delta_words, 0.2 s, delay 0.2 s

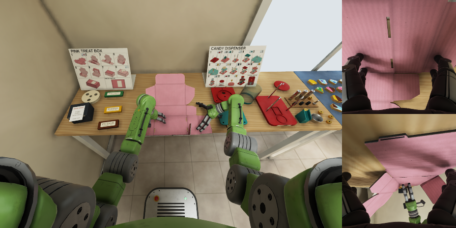R 177 727 484, -72 69 7, -9 0 -100, 126, tips 18 -101 127, 18 99 131, -18 101 129, -18 -103 128. L -126 737 466, -1 98 21, -100 0 0, 126, tips 18 83 141, 18 -83 141, -18 -83 142, -18 83 141. Base. Head 0 55. Camera 1601, 0 82 57, 100 0 0

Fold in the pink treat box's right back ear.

R left 12 down 3 near 35 ccw 11 tipleft 2t500500500i500503497m500501499r500500500 L left 3 down 11 near 2 tipleft 2t501497501i500521508m500499500r500500500 B500500500
